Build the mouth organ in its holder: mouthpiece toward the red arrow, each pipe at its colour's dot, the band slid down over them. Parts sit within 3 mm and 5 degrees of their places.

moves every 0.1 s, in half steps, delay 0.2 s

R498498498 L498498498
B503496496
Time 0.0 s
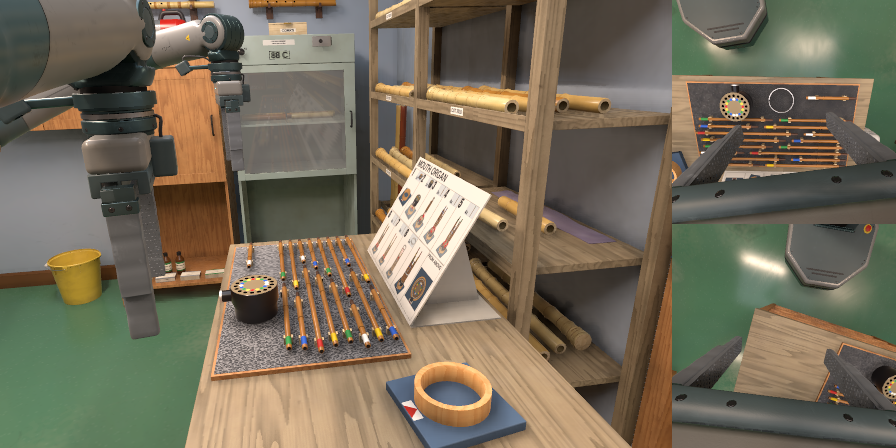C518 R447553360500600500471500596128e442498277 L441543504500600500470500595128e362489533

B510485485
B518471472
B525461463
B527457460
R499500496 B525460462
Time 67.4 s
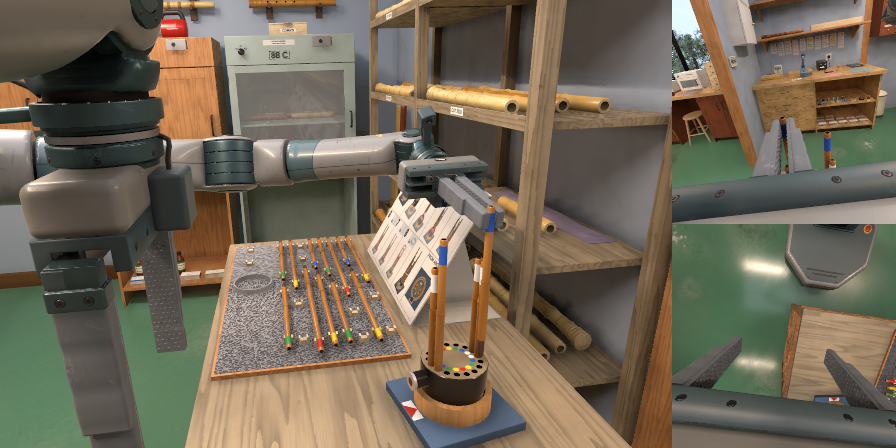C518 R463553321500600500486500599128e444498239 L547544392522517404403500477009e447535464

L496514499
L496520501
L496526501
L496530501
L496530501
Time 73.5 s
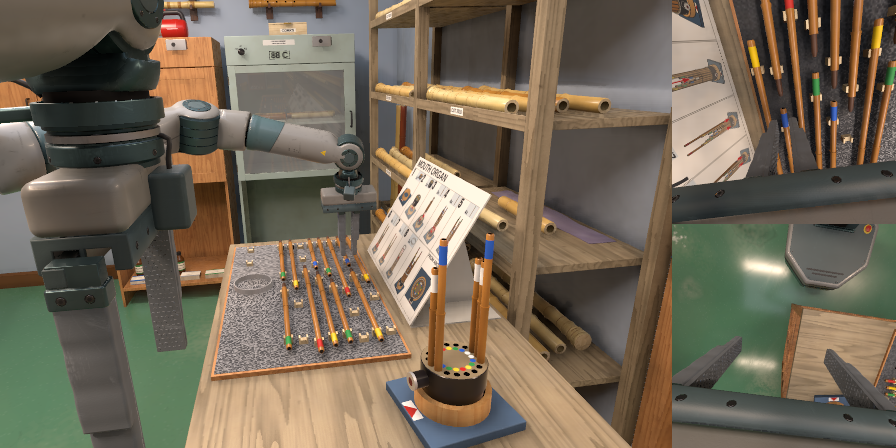C518 R463553321500600500486500599128e444498239 L503607525498598517401500486017e421521502

L496530499
L498530498
L498528498
L496524499
L498514498
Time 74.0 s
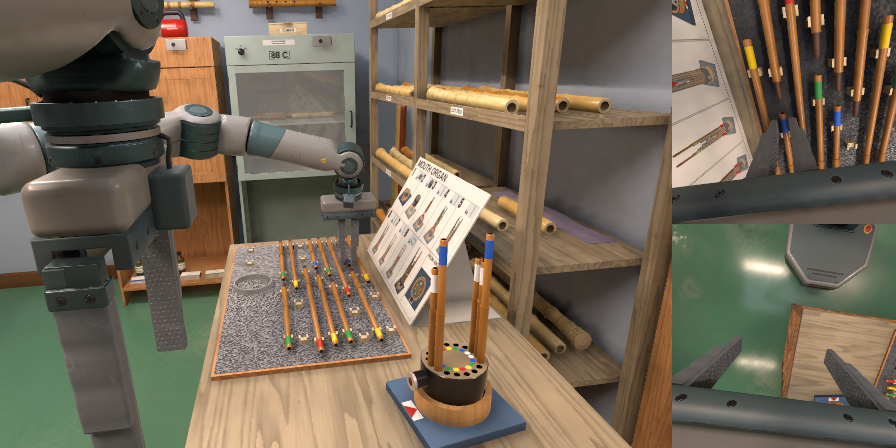C518 R463553321500600500486500599128e444498239 L503612525498598517401500486017e421524502

hold
hold
L498498498
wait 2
L498498498500500500483
hold
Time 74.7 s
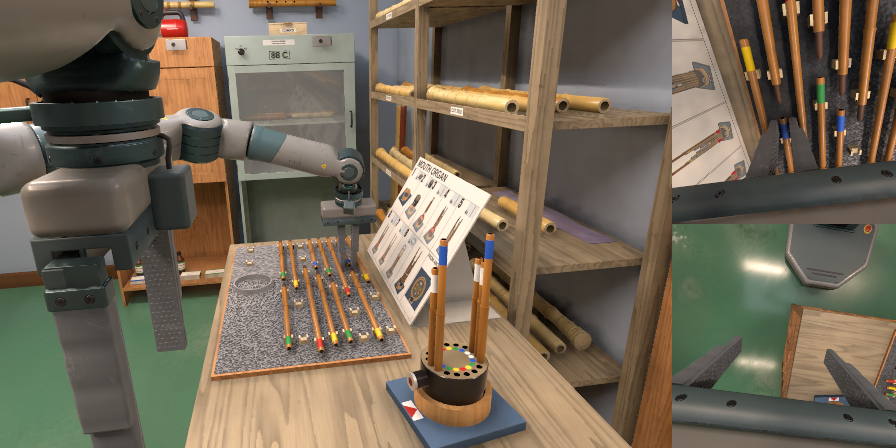C518 R463553321500600500486500599128e444498239 L502615525498598517401500486017e422526501

hold
hold
L497484496
L499464492498500500500
L502438473492500499500
L509418442479500497500e505460495
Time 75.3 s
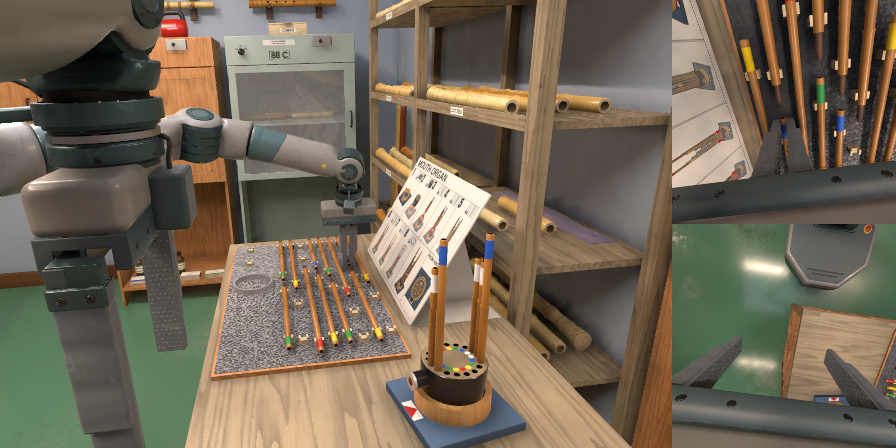C518 R463553321500600500486500599128e444498239 L502614525498598517401500486009e422526501

L514410415471502497500
L520406397465502496500
L520408389461502496500
L520408387461502496500
L520408387459502497500
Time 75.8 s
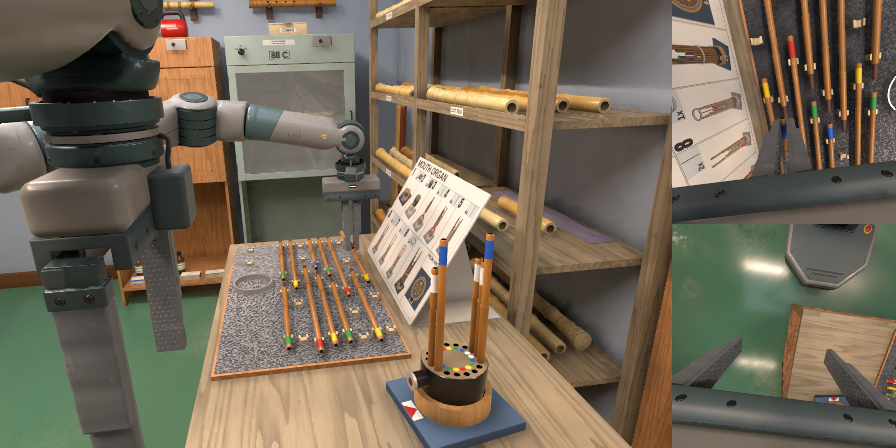C518 R463553321500600500486500599128e444498239 L505597510500600500401500487009e421517502

L520410385459502497500
L522410385459502497500
L521412383459502497500
L521412383459502497500
L521414381459502495500
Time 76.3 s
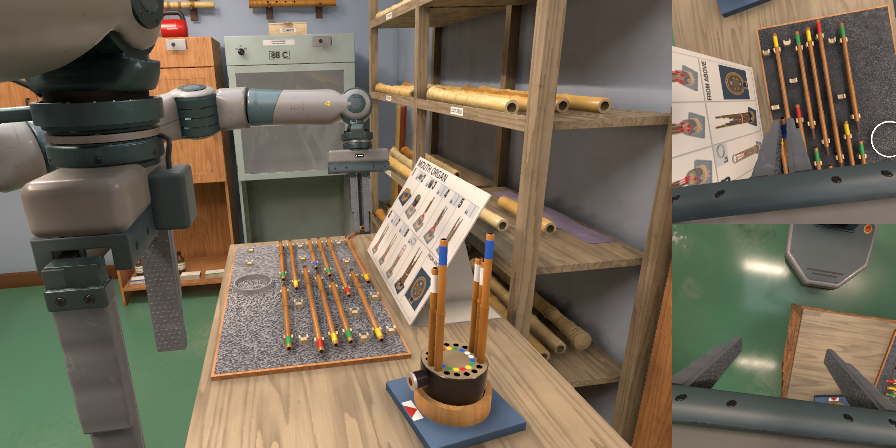C518 R463553321500600500486500599128e444498239 L510578486502596471401499488009e423513499

L523414381457502495500
L523416379457502495500e526500471
L522420377455502495500e528504471
L524424374455502495500
L522430373455502495500
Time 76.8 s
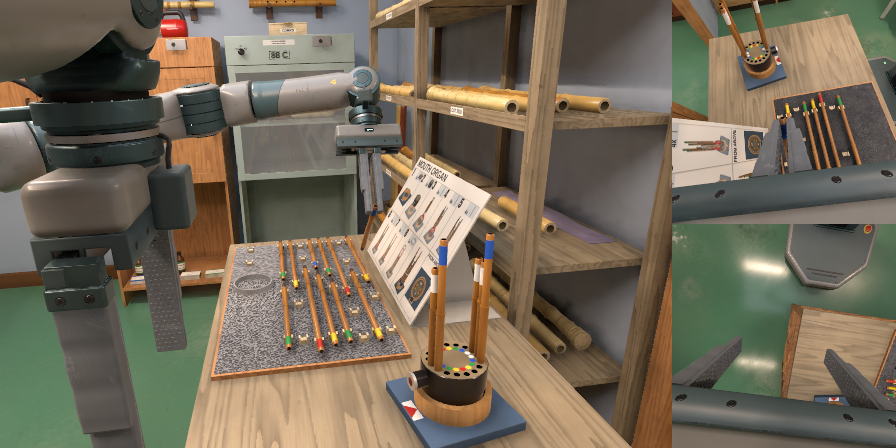C518 R463553321500600500486500599128e444498239 L515560461504582443400498490009e427512495

L524436372453502496500
L524444372452502494500
L524452372452502494500
L524460374452502494500
L524468374452502494500
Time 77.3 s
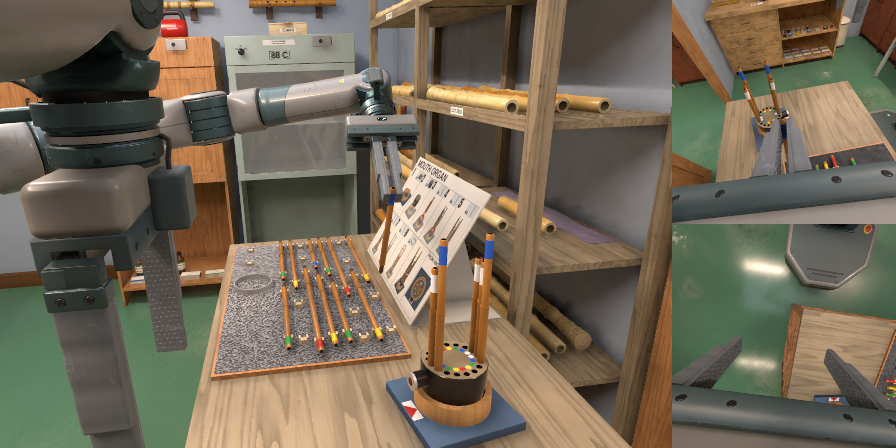C518 R463553321500600500486500599128e445498239 L521546433505558419400499493009e432516490

Re502504502 L522476377453500496500e530562461
L522482377453500496500e533568454
L520488389459500497500e529560453
L517496406471500497500
L511504431483500497500
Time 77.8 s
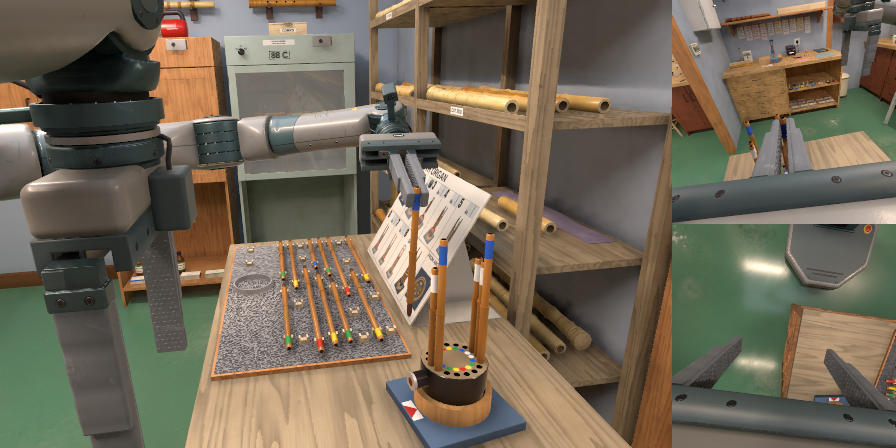C518 R463553321500600500486500599128e444498239 L526540406505527404400499494009e437528483

L507514456
L502516477
L499510492
hold
L496500499
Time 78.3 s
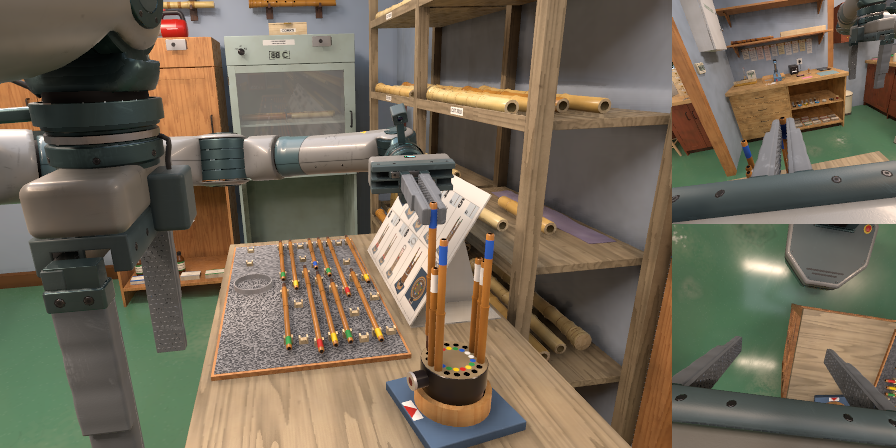C518 R463553321500600500486500599128e444498239 L529543394505517402400500495009e441535476

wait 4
L496498503
L494498503
hold
hold
hold
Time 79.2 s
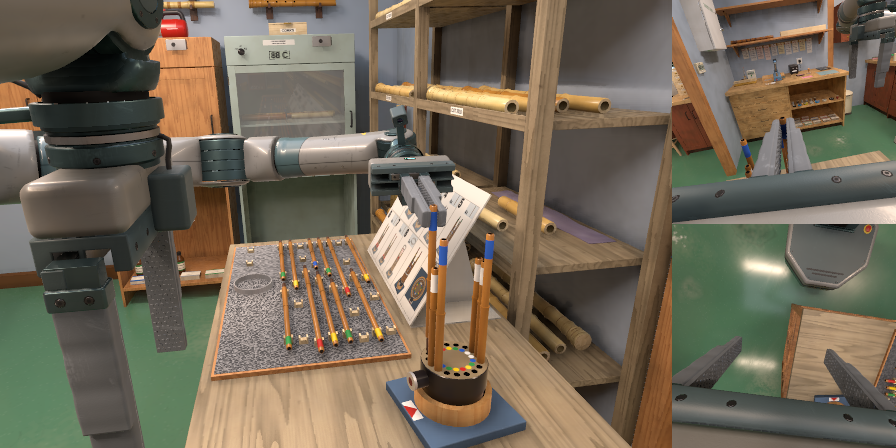C518 R463553321500600500486500599128e444498239 L529543394505517402400500495009e441536476

L498504500
L498512500
L498516500
L498516500
L496520501
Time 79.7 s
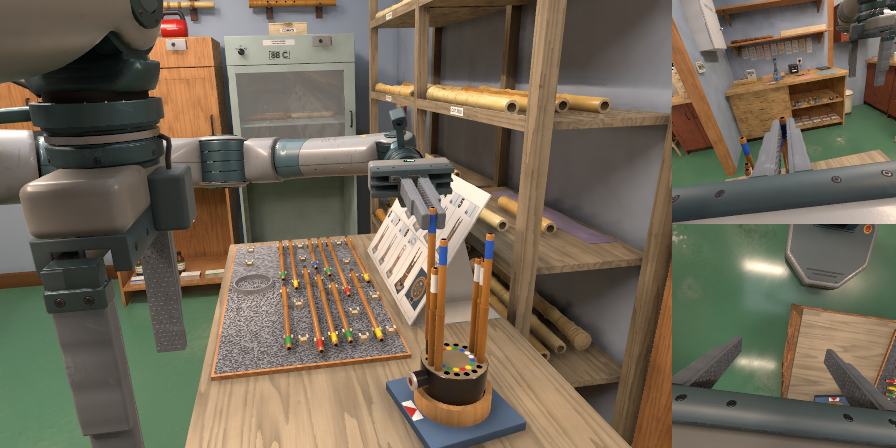C518 R463553321500600500486500599128e444498239 L528544394505517402400500495009e441536476

L496524501
L496532501
L498534500
L498528498
hold
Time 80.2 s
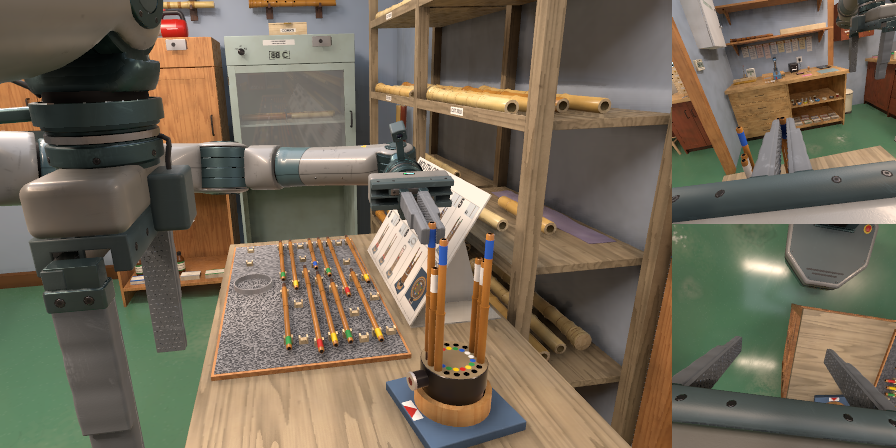C518 R463553321500600500486500599128e444498239 L528550394505517402400500495009e440539476

hold
L496500501
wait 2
L498500500500500500510
L498500500500500500508
hold
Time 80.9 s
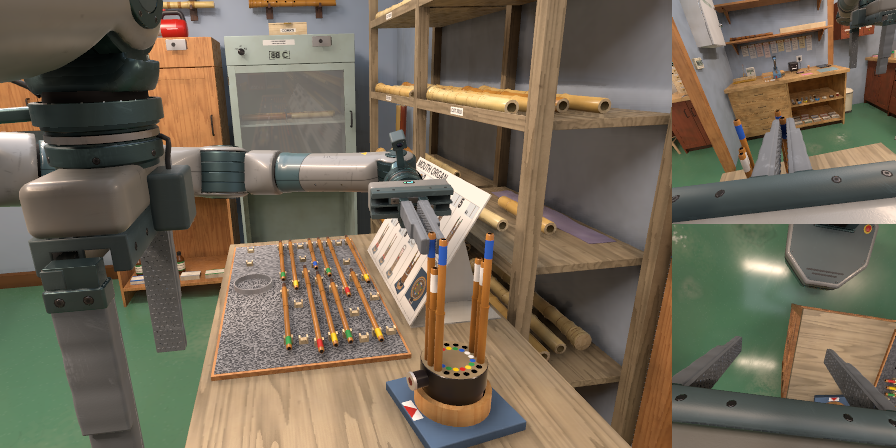C518 R463553321500600500486500599128e444498239 L528553394505517402400501495009e440541475

L496496501
L494484503
L495464509
L489456530506500501500
L478464560519500503500
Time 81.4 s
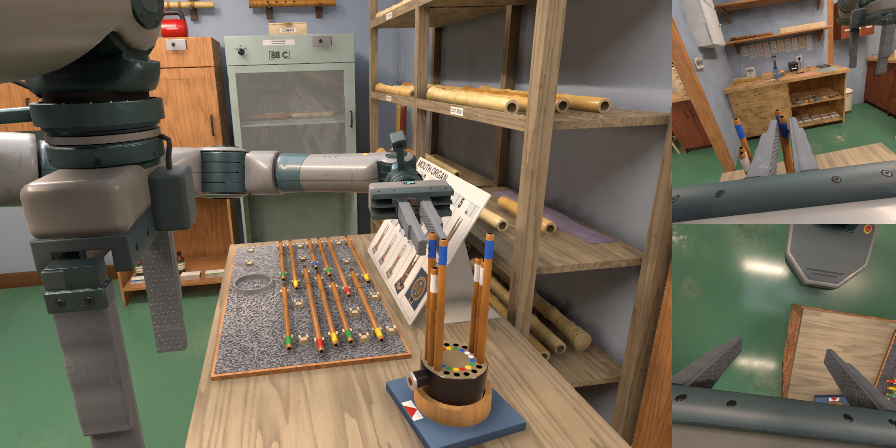C518 R463553321500600500486500599128e444498239 L528553394505517402400500495017e440541476

L464486591531498503500
L455508611539498504500e464434563
L449528622543498505500e458438564
L447536624545498505500
L450540626547498504500
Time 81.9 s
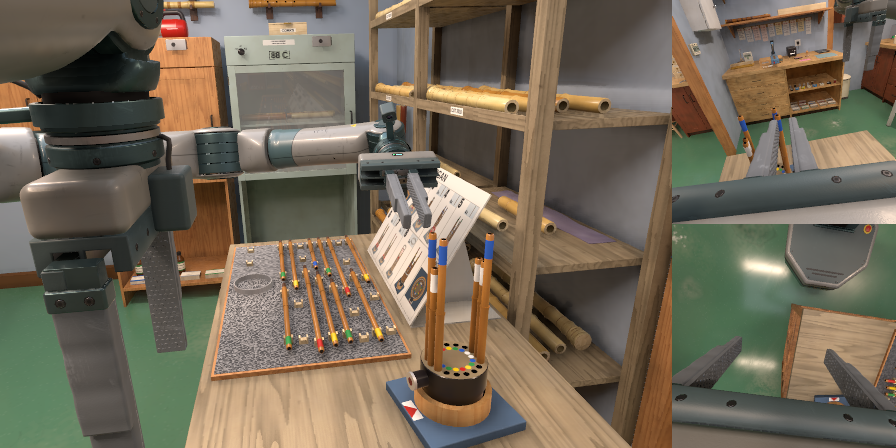C518 R463553321500600500486500599128e444498239 L524548408506531405400500494017e436531485

L448542626548500506500
L448546626548500506500
L448548626548498506500
L448550628547498504500
L448550628547498504500e461466533
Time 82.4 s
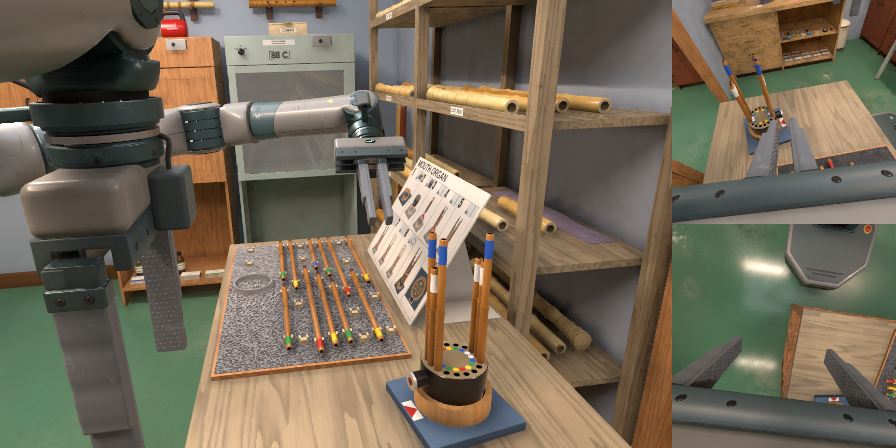C518 R463553321500600500486500599128e444498239 L514557435506561421400499492017e425521498

L448552628548498506500
L450554628548500506500
L450558626548500506500
L450558626545498505500
L449560624545498505500
